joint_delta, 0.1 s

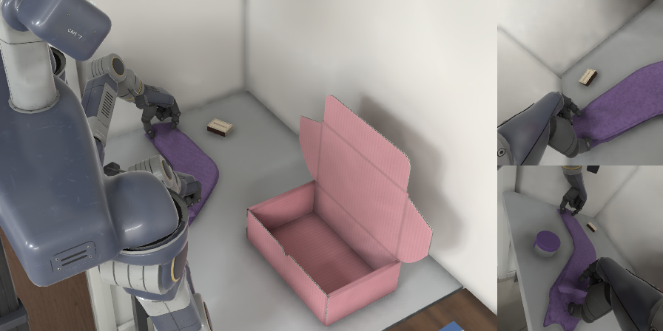R joints -44 24 -28 82 -11 -71 36, 334 218 17, 3 2 -100, 79 61 3, 28, tips 15 17 125, 15 76 126, 6 43 74, -10 40 66, -21 39 59. L joints 42 23 11 82 25 -78 -49, 445 497 17, 3 0 -100, -100 -7 -3, 28, tips 15 -17 124, 15 -77 126, 6 -43 74, -10 -41 66, -22 -39 60. Torso joints 594. Base. Camera -195 -910 1183, 41 65 -64, 85 -53 1

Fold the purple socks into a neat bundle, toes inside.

R501497500497498505501499t499500499i500500499m500500500r500500499l500500500 L500500500496500504499501t500500500i500500499m500500499r500500500l500500500 B500500500
